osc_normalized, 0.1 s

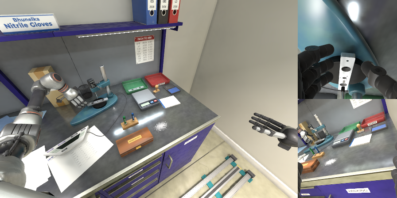R 545 -421 196, 54 84 -7, 77 -52 -37, 126, tips 0 -75 145, 23 74 147, 0 74 147, -23 74 147. L 623 595 79, 26 -29 -92, 75 66 0, 39, tips 0 29 145, 23 -27 147, 0 -27 147, -23 -28 147. Base. Camera 133 16 623, 74 15 -65, 19 -98 0

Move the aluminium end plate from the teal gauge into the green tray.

[0.000, 0.000, 0.000, 0.000, 0.000, 0.000, -1.00, 0.000, 0.000, 0.000, 0.000, 0.000, 0.000, 0.000, 0.000, 0.000, 0.000, 0.000, 0.000, 0.001, 0.000, -0.002, 0.000, 0.000, 0.000, 0.38, 0.000, 0.000, 0.000, 0.000, 0.000, 0.000, 0.000, 0.000, 0.000, 0.000, 0.000, 0.000, 0.000, 0.000, 0.000]
